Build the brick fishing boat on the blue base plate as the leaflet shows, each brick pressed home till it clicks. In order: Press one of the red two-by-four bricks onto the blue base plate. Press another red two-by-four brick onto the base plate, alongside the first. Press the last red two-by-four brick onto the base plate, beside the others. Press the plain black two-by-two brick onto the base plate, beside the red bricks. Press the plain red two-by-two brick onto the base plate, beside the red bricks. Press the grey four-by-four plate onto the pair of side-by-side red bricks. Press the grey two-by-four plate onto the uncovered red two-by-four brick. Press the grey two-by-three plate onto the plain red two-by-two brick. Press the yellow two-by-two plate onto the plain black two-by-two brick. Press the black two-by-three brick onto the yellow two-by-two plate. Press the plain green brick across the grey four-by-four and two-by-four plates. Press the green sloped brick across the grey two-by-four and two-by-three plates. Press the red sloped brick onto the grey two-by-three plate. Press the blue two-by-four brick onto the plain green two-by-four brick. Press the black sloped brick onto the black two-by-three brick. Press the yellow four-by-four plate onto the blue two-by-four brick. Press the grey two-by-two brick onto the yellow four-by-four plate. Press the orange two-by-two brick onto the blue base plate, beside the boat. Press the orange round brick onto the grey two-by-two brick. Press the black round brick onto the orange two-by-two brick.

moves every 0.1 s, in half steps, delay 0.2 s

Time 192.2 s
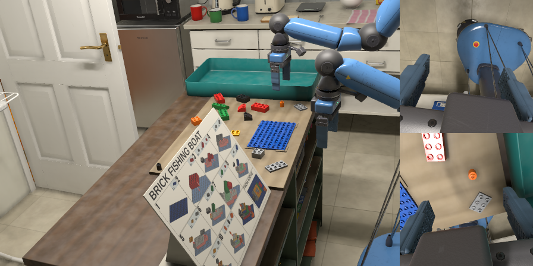C528 R560672656500600500551500586094e635628632 L575672545500600500551500586094e646639517

hold
L505500496494496504500
L510502485486488509500
L515502474479480514500
L517498466473474522500
L512490459473472531500
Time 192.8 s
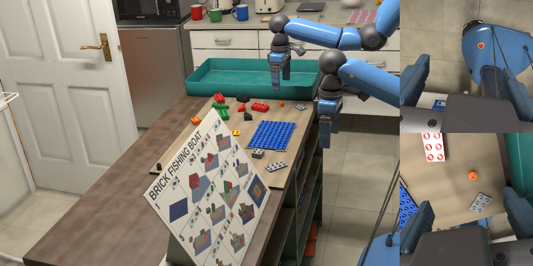C528 R560673656500600500551500586094e635628632 L577673542494599490543511590094e649638514

L506480454473472540500
L500468453475474548500
L492458455482478553500
L484450460488482554500
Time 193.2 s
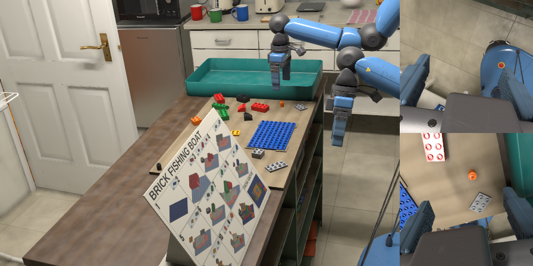C528 R560672656500600500551500586094e635628632 L578669532471590467516539591094e654634500

L482444470493488553500
L481446479498492548500
L482454486500496540500
L488470492501500525500
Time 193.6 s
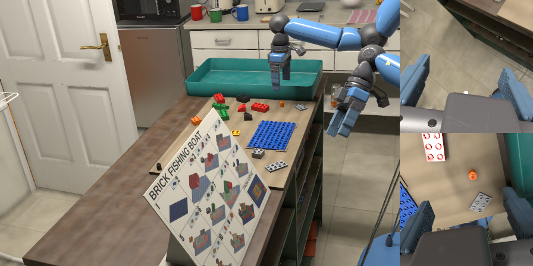C528 R560672656500600500551500586094e635628632 L575657525442570457489545589094e653628485

L496488498500500509500
hold
hold
L500500500
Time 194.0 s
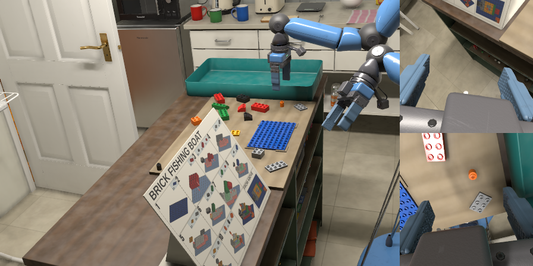C528 R560672656500600500551500586094e635628632 L573653524435563457483544588094e652626482

B502500503
B508501509
B515501518
L495502502500500500500 B523502527
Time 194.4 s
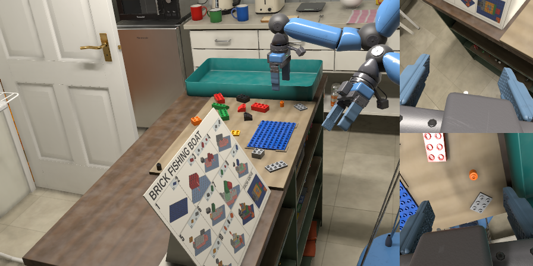C528 R558672655500600500550500587094e633628632 L573653523436563456482544588094e652626482

B528503534
B532504538
B534504541
B535504542
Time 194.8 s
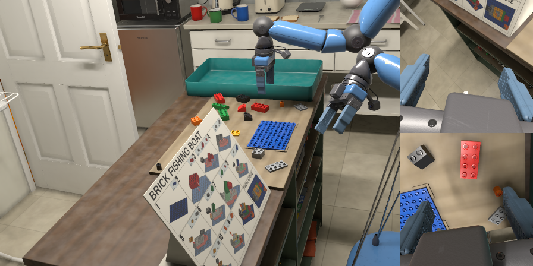C528 R538672648500600500541500591094e615628633 L566653519440563450474544586094e649626485

B533503540
B529503536
B524503530
B518502523
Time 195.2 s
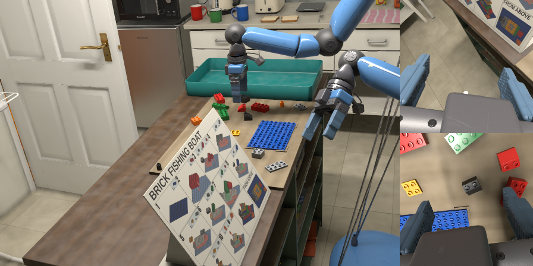C528 R514673637500600500530500595094e593628632 L558653512447563443463544582094e645626489

B512501515
hold
hold
hold
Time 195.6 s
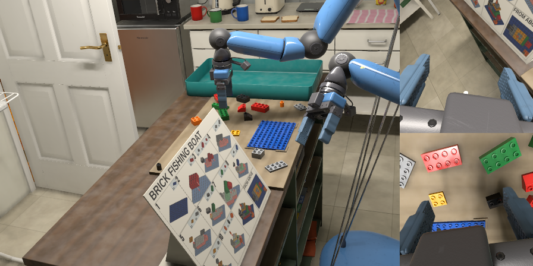C528 R505673632500600500525500597094e584628630 L555653509450563440459544580094e643626490

L504498500
hold
hold
R496506521500508500500
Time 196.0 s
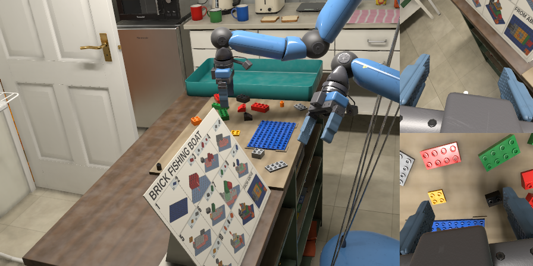C528 R507672632500600500525500597094e585628630 L556653509450563440459544580094e643626490

R495508545500518500460
R494512573500534500460
R493516597500550500460
R491520610500564500500
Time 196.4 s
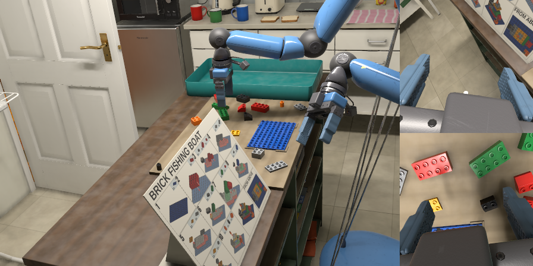C528 R505674641500600500539500592094e584627634 L555653509450563441459544580094e643626490

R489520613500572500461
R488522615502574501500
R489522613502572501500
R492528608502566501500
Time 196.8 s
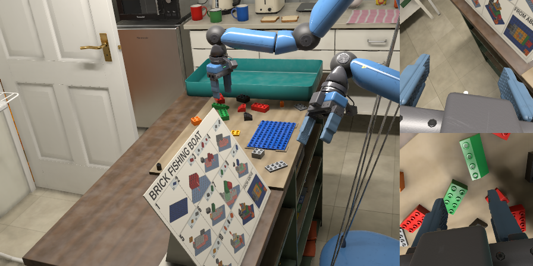C528 R503679666500600500580500560052e579622644 L555653509450563441459544580094e643626490

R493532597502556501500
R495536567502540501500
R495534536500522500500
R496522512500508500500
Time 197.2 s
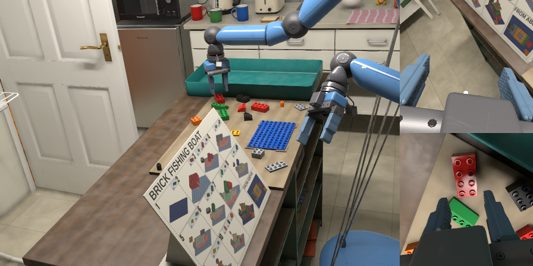C528 R501686687500600500598500521046e573613655 L556653509450563441459544580094e643626490

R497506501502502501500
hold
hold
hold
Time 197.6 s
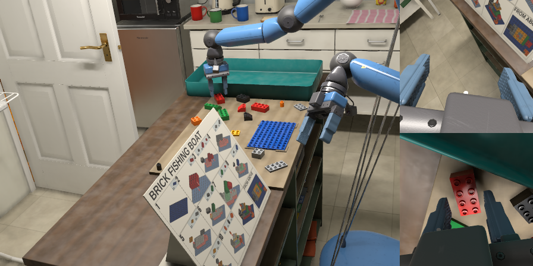C528 R500689688500600500599500516046e571611657 L555653509450563441459544580094e643626490

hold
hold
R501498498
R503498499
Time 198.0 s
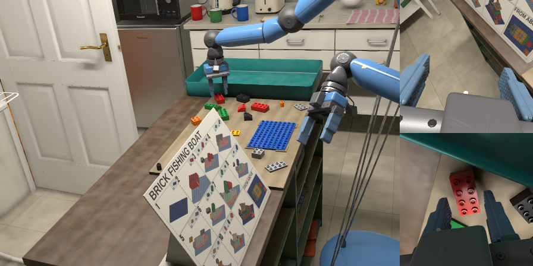C528 R500689688500600500599500517046e571611657 L556653509450563440459544580094e643626490

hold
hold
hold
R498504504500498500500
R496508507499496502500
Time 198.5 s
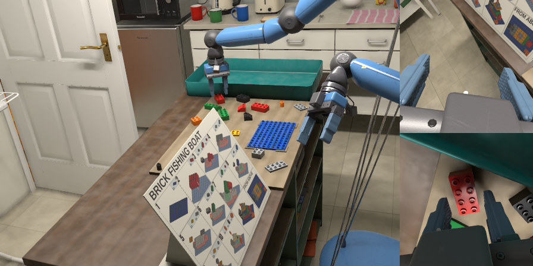C528 R501689688500600500599500517046e572611657 L556653509450563441459544580094e643626490

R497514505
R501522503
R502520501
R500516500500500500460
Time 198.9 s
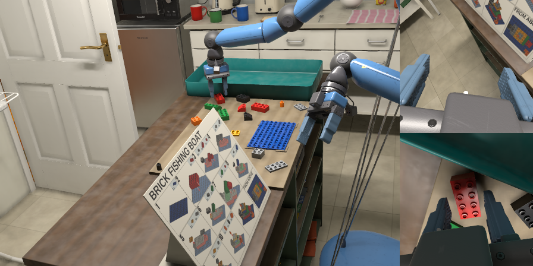C528 R500692689500600500598500519046e570609658 L555653509450563441459544580094e643626490

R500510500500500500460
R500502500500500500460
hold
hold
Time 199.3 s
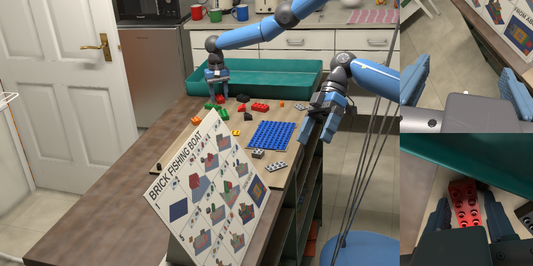C528 R500695689500600500598500519046e568607659 L555653509450563440459544580094e643626490

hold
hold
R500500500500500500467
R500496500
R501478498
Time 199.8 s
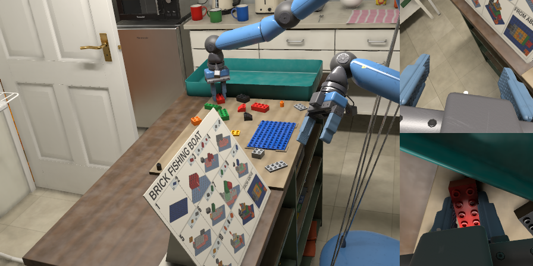C528 R500695689500600500598500519031e568607659 L556653509450563440459544580094e643626490

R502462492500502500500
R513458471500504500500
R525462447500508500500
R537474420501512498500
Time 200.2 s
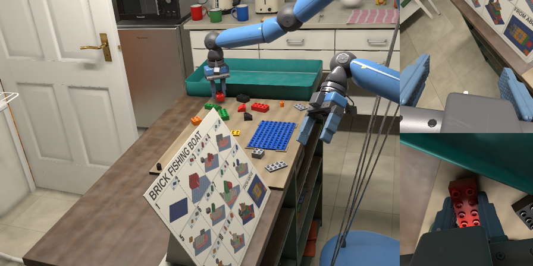C528 R501689688499600500598501517031e574614655 L555653509450563440459544580094e643626490

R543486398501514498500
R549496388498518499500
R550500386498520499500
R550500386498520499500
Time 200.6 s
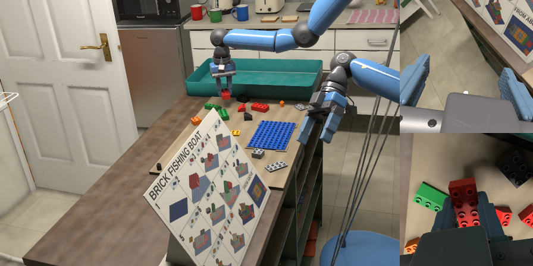C528 R509684670499600501600500508031e587628643 L556653509450563440459544580094e643626490

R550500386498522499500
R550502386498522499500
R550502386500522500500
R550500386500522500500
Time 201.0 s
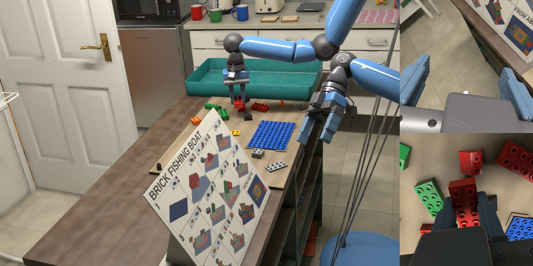C528 R520684645500600500600500492031e601635633 L556653509450563440459544580094e643626490

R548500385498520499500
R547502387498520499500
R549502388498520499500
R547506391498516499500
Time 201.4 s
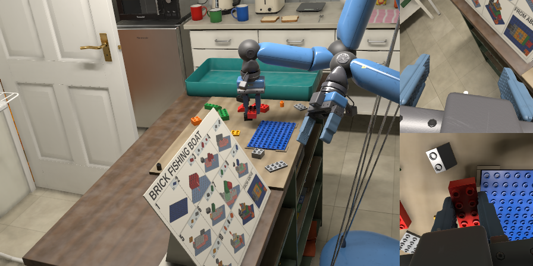C528 R531684620499600501597501476031e611639626 L556653509450563440459544580094e643626490

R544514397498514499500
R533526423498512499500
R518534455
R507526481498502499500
